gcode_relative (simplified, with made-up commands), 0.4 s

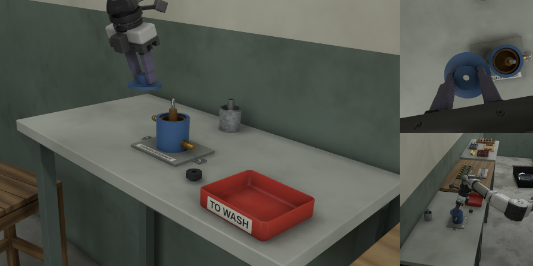R 699 256 1017, 31 15 -94, 45 -89 0, 35. Camera 435 -712 1241, 36 87 -34, 93 -37 4

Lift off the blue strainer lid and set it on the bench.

G91 G1 X-32.8 Y56.3 Z-61.8 A-0.2 B-0.1 C7.3 S25.5
